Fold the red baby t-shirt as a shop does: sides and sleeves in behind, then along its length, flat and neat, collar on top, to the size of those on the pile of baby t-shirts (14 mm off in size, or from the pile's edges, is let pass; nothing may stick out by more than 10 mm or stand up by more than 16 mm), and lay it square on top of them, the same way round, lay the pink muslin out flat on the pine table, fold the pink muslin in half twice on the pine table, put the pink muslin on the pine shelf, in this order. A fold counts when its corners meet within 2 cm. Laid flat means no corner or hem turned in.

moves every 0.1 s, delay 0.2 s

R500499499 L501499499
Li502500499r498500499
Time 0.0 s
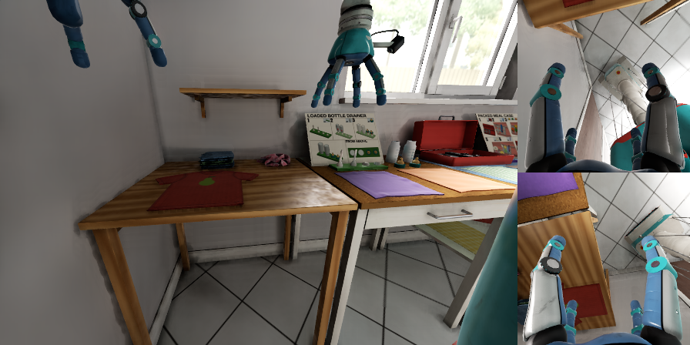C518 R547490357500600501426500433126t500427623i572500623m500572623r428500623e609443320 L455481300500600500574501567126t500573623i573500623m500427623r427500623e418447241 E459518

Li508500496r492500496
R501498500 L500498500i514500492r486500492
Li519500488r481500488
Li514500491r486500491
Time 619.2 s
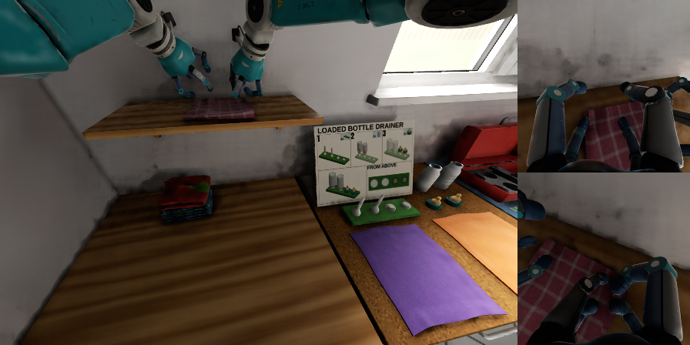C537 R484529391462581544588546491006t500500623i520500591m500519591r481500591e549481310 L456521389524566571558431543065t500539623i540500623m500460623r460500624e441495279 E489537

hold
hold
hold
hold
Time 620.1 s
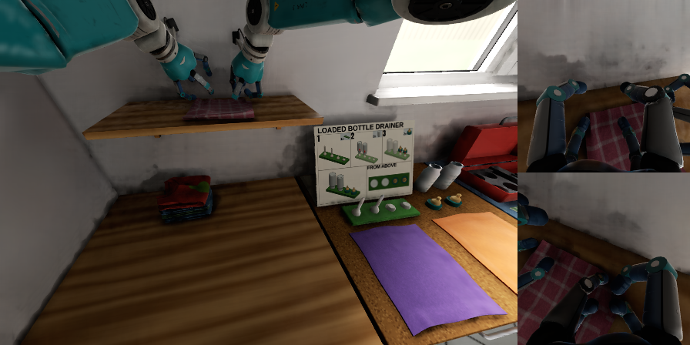C537 R484530392462581544588546491006t500500623i520500591m500519591r481500591e545480309 L456524391524566571559432543065t500539623i540500623m500460623r460500624e440492280 E489537

R500499499 L503502500
R501500498 L503501499
R501501498 L502501499
R501501499 L501501499
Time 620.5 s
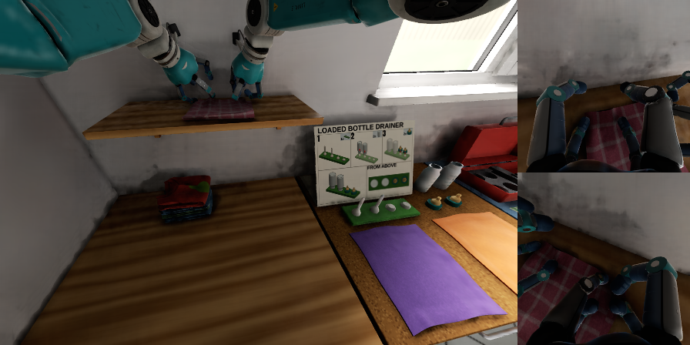C537 R484530393462581544588546491006t500500623i520500591m500519591r481500591e543480308 L457526391524566571559432543065t500539623i540500623m500460623r460500624e440492280 E489537

R499500499
R499500499
R500501499 L500500499
R501501499
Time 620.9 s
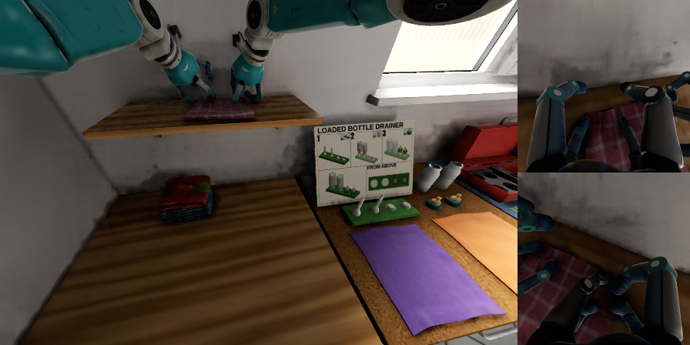C537 R484531393462581544588546491006t500500623i520500591m500519591r481500591e543481308 L457526391524566571559432543064t500539623i540500623m500461623r460500624e441492280 E489537

Lm500497500
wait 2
R501499499 L501500499m500496501
R501500499
L501501498
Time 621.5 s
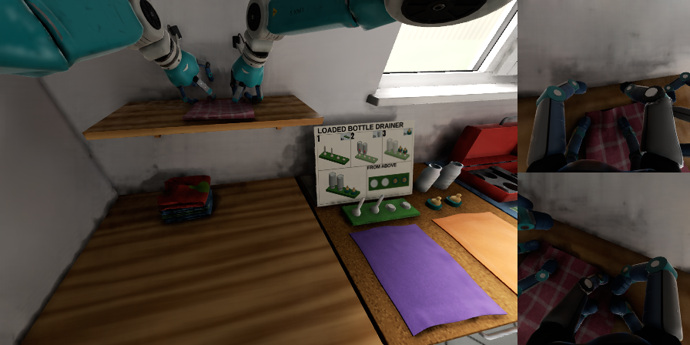C537 R484532393462581544588546491006t500500623i520500591m500519591r481500591e542481308 L457527391524566571559432543064t500539624i540500623m500462623r460500624e441492280 E489537

Lm500495501
R501499499 L501501499500500500500
R503499499 Lm500494501
R504499499
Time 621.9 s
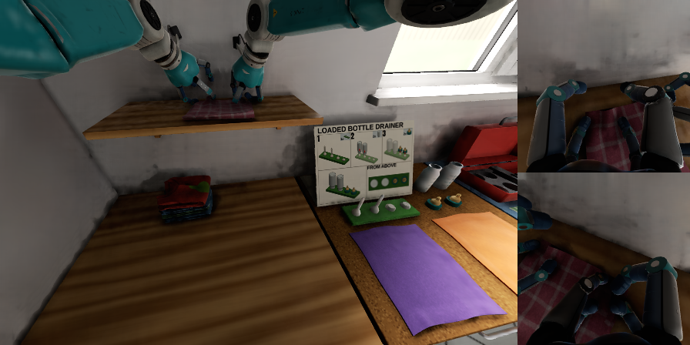C537 R484532393462581544588546491006t500500623i520500591m500519591r481500591e542481308 L457527391524566572559432543063t500539624i540500623m500463623r460500624e441492280 E489537

R504499500 Lm500493501
hold
R501499499t500501500 Lm500493501
R501499499 Lm500492501
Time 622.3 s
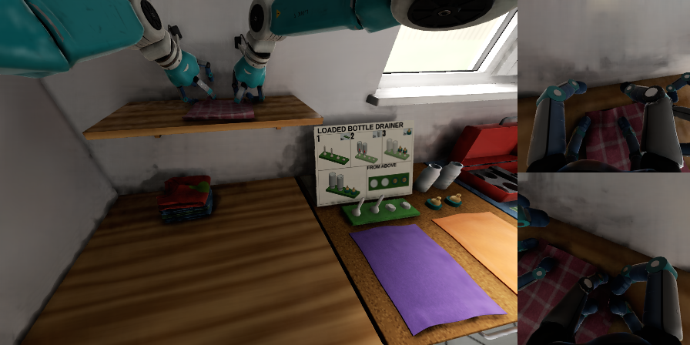C537 R485532393462581544588546491007t500499623i520500591m500519591r481500591e545482309 L457527391523566572559432543064t500539624i540500623m500462623r460500624e441492280 E489537

hold
Rt500501500
Lm500492501
R500500500 Lm500491500
R501501500
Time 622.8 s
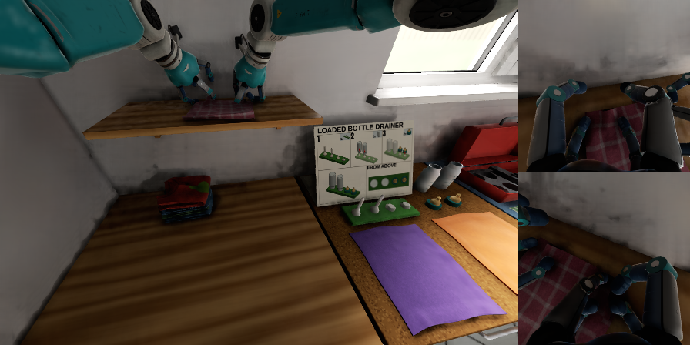C537 R485532393462581544588546491007t500499624i520500591m500519591r481500591e545482309 L457527391524566572559432543064t500539624i540500623m500462623r460500624e441492280 E489537

R502500499 L500502499
R503500499t500501499
R503501500t500502499 Lm500490501
R503500500
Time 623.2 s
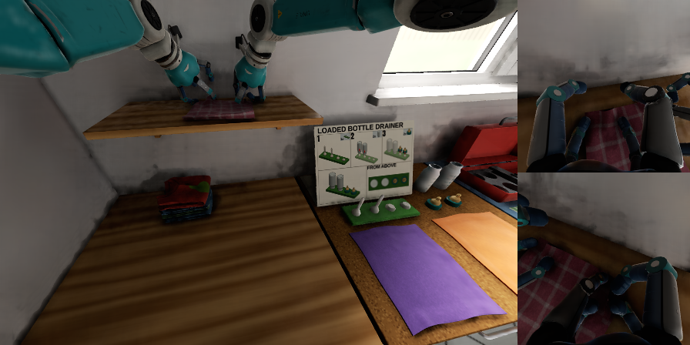C537 R486532393462581544588546491007t500499624i520500591m500519591r481500591e546482309 L457527391524566572559432543064t500539624i540500623m500462623r460500624e441492280 E489537

R503500499t500503498
hold
Lm500490501
Lm500490501
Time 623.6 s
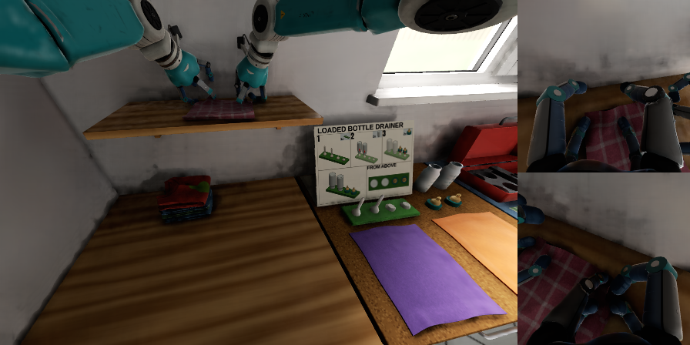C537 R487532393462581544588546491007t500499624i520500591m500519591r481500591e547482309 L457526391524566572559432543065t500539624i540500623m500461623r460500624e441492280 E489537

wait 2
R501500500
R502500500t500503498 Lm500489501
R503500500
R503500500
R503500500
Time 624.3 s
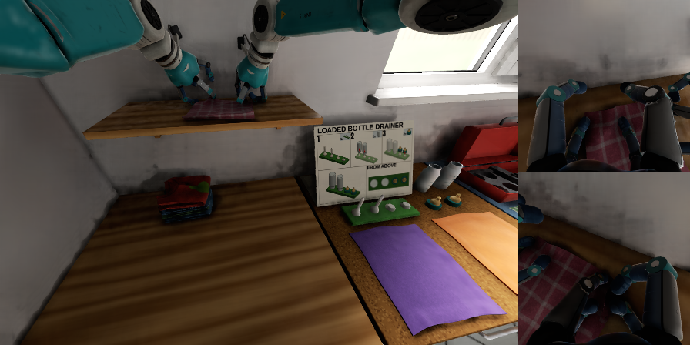C537 R487532393462581544588546491006t500500623i520500591m500519591r481500591e548482309 L457526391524566572559432543065t500539624i540500623m500461623r460500624e441492280 E489537

Rt500502499
R502500499
hold
hold
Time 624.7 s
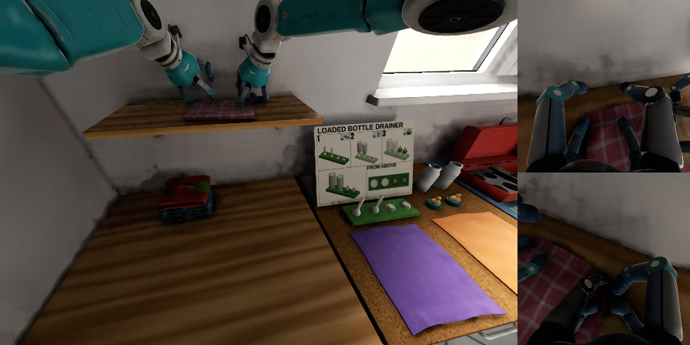C537 R488532393462581544588546491006t500501623i520500591m500519591r481500591e549483310 L457526391524566572559432543065t500539624i540500623m500461623r460500624e441492280 E489537

Rt500502499
Lm500489501
L500500499
L500498499
L499496499
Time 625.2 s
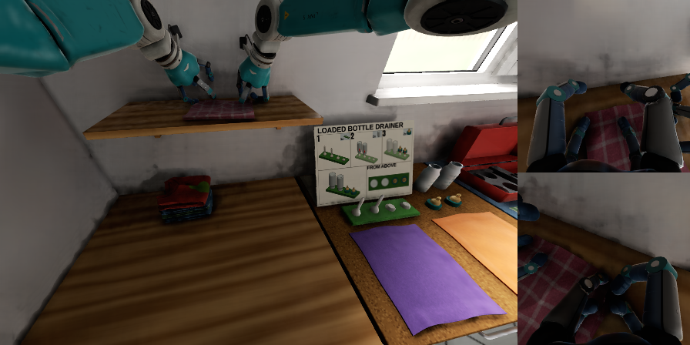C537 R488532393462581544588546491006t500500623i520500591m500519591r481500591e550483310 L457526391524566572559432543065t500539624i540500623m500460623r460500624e441492280 E489537

L499494498
L498491498
L498489498m500500499
R500498499t500501500 L497489498m500507499
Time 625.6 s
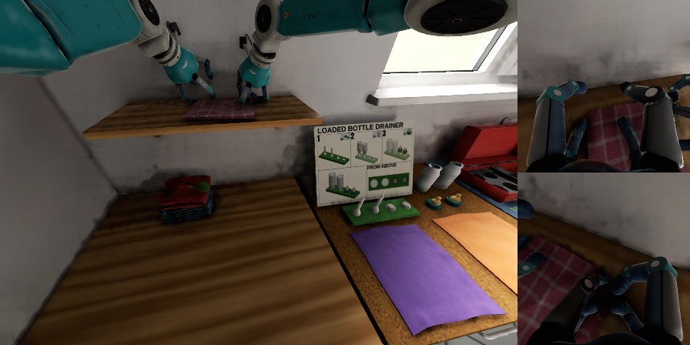C537 R488532393462581544588546491006t500500623i520500591m500519591r481500591e550483310 L457525391524566571559432543074t500539624i540500623m500452624r460500624e441492280 E489537

R500495499 L497491496m500509499
R500492499 L496491496
R500489499 L496493496
R501487499t500499500 L496494496
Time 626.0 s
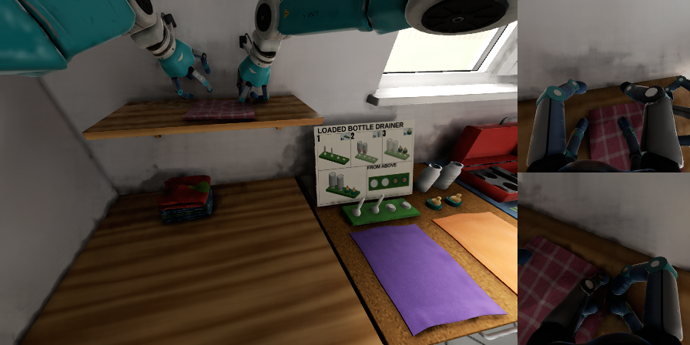C537 R488532393462581544588546491005t500501623i520500591m500519591r481500591e550482310 L455521390524566571559432543068t500539624i540500623m500458623r460500624e440494279 E489537

R502486498 L497496496
L498497497
R501496498
hold
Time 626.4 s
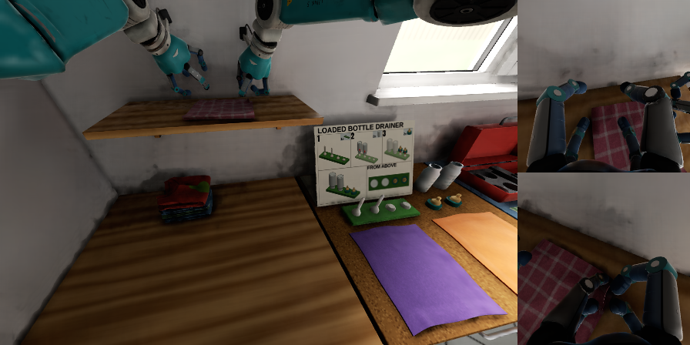C537 R488527393462581544588546491006t500501623i520500591m500519591r481500591e552481311 L454520388524566571559432543066t500539624i540500623m500460623r460500624e440496279 E489537

hold
R503497498500501504500 L498498498500499498500
R508495497499502508500 L496497497499497496500
R513494497497504512500 L495497496498496494500
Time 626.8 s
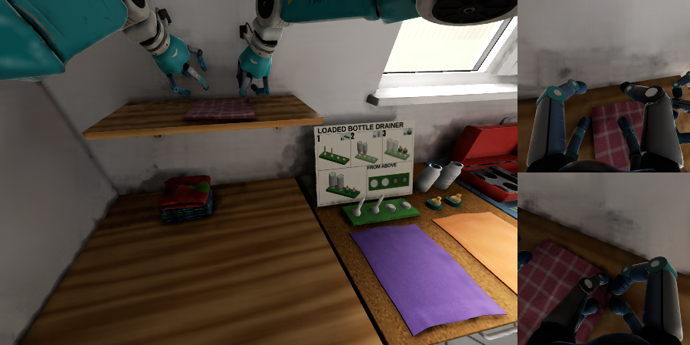C537 R489527393462581544588546491006t500500623i520500591m500519591r481500591e553481311 L454520388524566571559432543066t500539624i540500623m500460623r460500624e440496279 E489537

R515493496496505515500 L494496496497495492500
R516493495496505516500 L492497496497495491500
R516493495496504516500 L491496496497494491500
R516492495497504516500 L492496495497494491500
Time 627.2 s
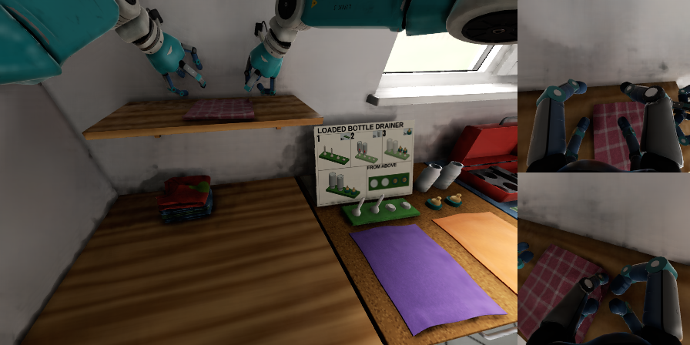C537 R494525392450575544577561484006t500500623i520500591m500519591r481500591e564485312 L451519387526566571549428549066t500539624i540500623m500460623r460500624e439497278 E489537

R516492495497505516500 L492497495497495492500
R516493495496505515500 L493497495497495492500
R514494496497504513500 L493497496498495493500
R511495496498503510500 L495498497498496494500
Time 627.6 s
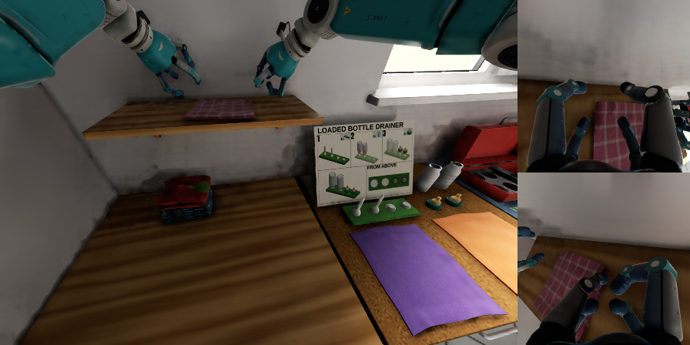C537 R500522390437564544560576475006t500500623i520500591m500519591r481500591e578491310 L448518386529565570535425556066t500539624i540500623m500460623r460500624e438499278 E489537

R507496497498502508500 L497498497499498496500
R504497498 L498497498499499498500
hold
hold
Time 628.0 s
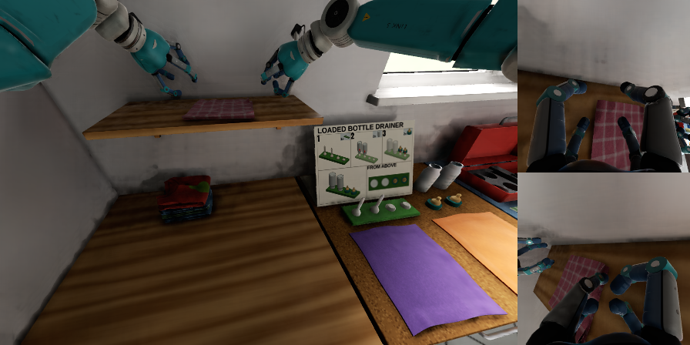C537 R504521389430556544547583470006t500500623i520500591m500519591r481500591e585495308 L446518385530564570526423559066t500539624i540500623m500460623r460500624e437500277 E489537

R500498499
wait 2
R499499499
hold
L501498499
hold
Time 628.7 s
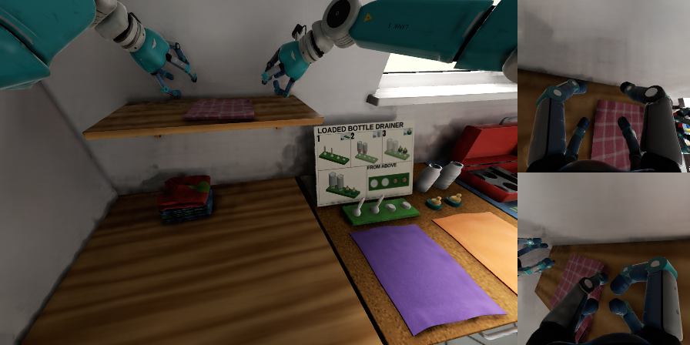C537 R504521389430556544547583470006t500500623i520500591m500519591r481500591e585495308 L445518385530565570526424559066t500539624i540500623m500460623r460500624e437500277 E489537

R500498498
L500498498
R502495495 L499495494501500500500
R506489489501501500500 L497489487502500501500
R510483481502502499500e523501494 L496484478502500502500t500508500i508500500m500493500r492500500
